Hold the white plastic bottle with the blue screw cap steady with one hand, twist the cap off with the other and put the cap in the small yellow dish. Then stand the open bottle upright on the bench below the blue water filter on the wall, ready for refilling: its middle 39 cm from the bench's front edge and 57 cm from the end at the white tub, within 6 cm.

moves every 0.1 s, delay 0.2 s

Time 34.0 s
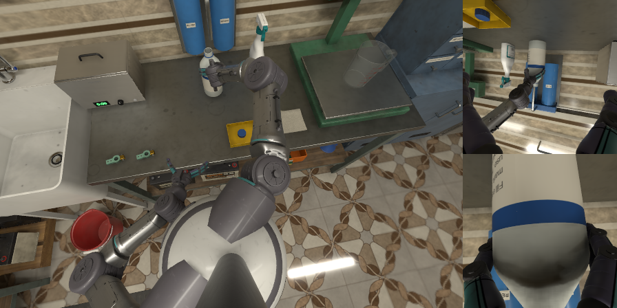C569 R483658408485563576402500481075t500457597i508543597m492543597e521600341 L469653306511542590401500512083t500563588i508437588m492438588e425637228

R501506512501506500500
R500506505
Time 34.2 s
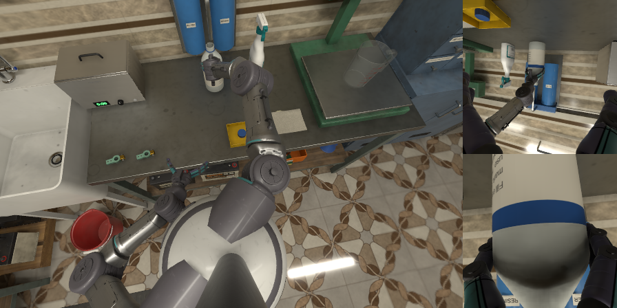C569 R484659414493563577400500490075t500457597i508543597m492543597e514604341 L469653306511542590401500512083t500563588i508437588m492438588e425637228

R500502502500501500500
R501500500
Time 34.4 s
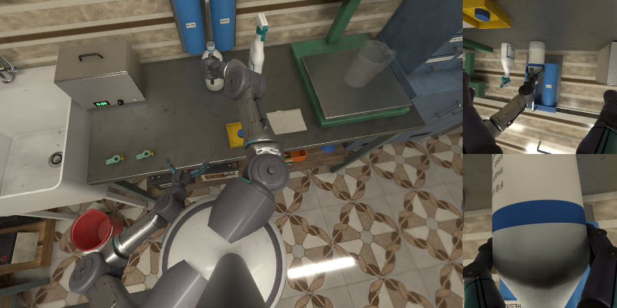C569 R484660415494563578400500492075t500457597i508543597m492543597e512606340 L469653306511542590401500512083t500563588i508437588m492438588e425637228

hold
Rt500541495i500464497m500465498
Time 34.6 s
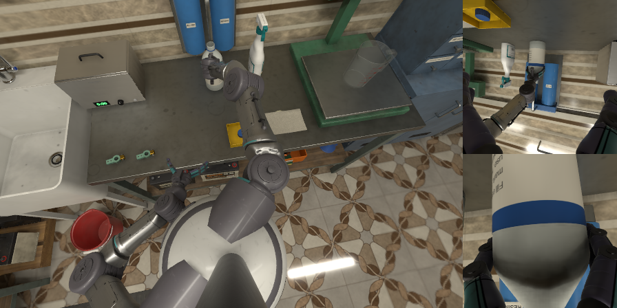C569 R484660415494563577400500493075t500457597i508543597m492543597e512606340 L469653306511542590401500512083t500563588i508437588m492438588e425637228

Rt500520502i500482502m500483502
Rt500499500i500500501m500500501
